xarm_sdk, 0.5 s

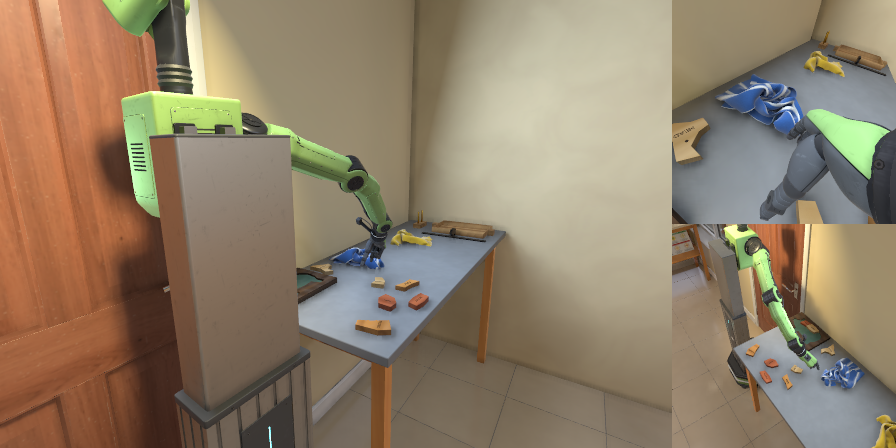R 90 -745 949, 30 23 -93, 24 -96 -16, 69, tips 15 -10 123, 15 104 124, 6 44 74, -10 40 66. Base. Camera -660 369 1420, 62 -75 -23, -78 -63 -2
arm.set_servo_cartesian([90.1, -745.4, 949.0, -170.5, -19.9, 11.1])
arm.set_gripper_position(614)
arm.move_thumb(14.7, -10.5, 123.3)
arm.move_index(14.7, 103.9, 124.2)
arm.move_middle(6.0, 43.8, 73.8)
arm.move_ring(-10.0, 39.9, 66.1)
base.move(0.0, 0.0, 0.0)

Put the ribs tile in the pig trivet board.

arm.set_servo_cartesian([90.3, -745.5, 949.2, -170.5, -19.9, 11.1])
arm.move_thumb(14.7, -10.6, 123.3)
arm.move_index(14.8, 103.8, 124.3)
arm.move_middle(6.1, 43.8, 73.1)
arm.move_ring(-10.0, 39.9, 65.6)
base.move(-0.9, 0.0, -0.7)
